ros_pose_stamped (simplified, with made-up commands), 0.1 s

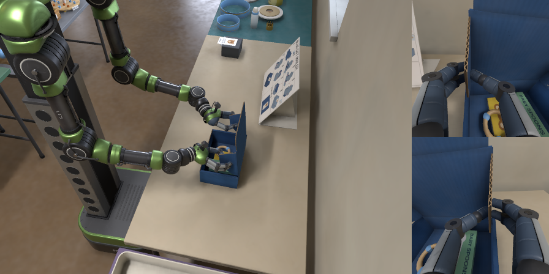R 610 -90 158, 97 7 -22, 7 -100 0, 0, tips 0 10 138, 12 26 146, -12 25 146. L 623 97 158, 96 -18 -23, -19 -98 0, 0, tips 0 -11 138, 12 -27 146, -12 -26 146. Base. Camera 672 -910 1243, -12 64 -75, 99 17 -1
right_pose: {position: {x: 0.6098, y: -0.0898, z: 0.1577}, orientation: {x: -0.782, y: -0.028, z: -0.622, w: 0.021}}
right_gripper: {position: 0.0000}
right_thumb: {thumb_x: 0.0000, thumb_y: 0.0099, thumb_z: 0.1383}
right_index: {index_x: 0.0115, index_y: 0.0257, index_z: 0.1456}
right_middle: {middle_x: -0.0115, middle_y: 0.0251, middle_z: 0.1455}
left_pose: {position: {x: 0.6232, y: 0.0974, z: 0.1578}, orientation: {x: 0.780, y: -0.076, z: 0.618, w: 0.057}}
left_gripper: {position: 0.0000}
left_thumb: {thumb_x: 0.0000, thumb_y: -0.0115, thumb_z: 0.1376}
left_index: {index_x: 0.0115, index_y: -0.0265, index_z: 0.1458}
left_middle: {middle_x: -0.0115, middle_y: -0.0263, middle_z: 0.1460}
base: {forward: 0.0000, left: 0.0000, turn_left: 0.000}

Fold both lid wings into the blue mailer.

right_pose: {position: {x: 0.6004, y: -0.0857, z: 0.1481}, orientation: {x: -0.763, y: -0.030, z: -0.645, w: 0.026}}
right_thumb: {thumb_x: 0.0000, thumb_y: 0.0207, thumb_z: 0.1306}
right_index: {index_x: 0.0115, index_y: 0.0045, index_z: 0.1388}
right_middle: {middle_x: -0.0115, middle_y: 0.0057, middle_z: 0.1392}
left_pose: {position: {x: 0.6132, y: 0.0943, z: 0.1491}, orientation: {x: 0.762, y: -0.079, z: 0.640, w: 0.064}}
left_thumb: {thumb_x: 0.0000, thumb_y: -0.0210, thumb_z: 0.1305}
left_index: {index_x: 0.0115, index_y: -0.0048, index_z: 0.1387}
left_middle: {middle_x: -0.0115, middle_y: -0.0069, middle_z: 0.1397}
base: {forward: 0.0001, left: 0.0000, turn_left: 0.000}
